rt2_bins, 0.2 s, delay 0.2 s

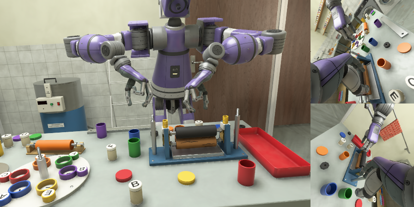R 452 -203 986, 31 -12 -94, 26 96 -4, 41, tips 15 19 124, 24 75 126, 6 75 125, -10 40 66. L 451 28 951, 29 14 -95, -30 95 4, 42, tips 15 -18 124, 24 -75 125, 7 -75 125, -10 -40 66. Base. Camera 1190 -167 1190, -96 4 -28, 6 100 -5

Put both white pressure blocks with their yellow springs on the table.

0 148 154 125 127 124 144 146 128 128 128 128 128 128 128 128 128 128 128 128 148 148 134 129 122 108 144 128 128 128 128 128 128 128 128 128 128 128 128 128 128 128
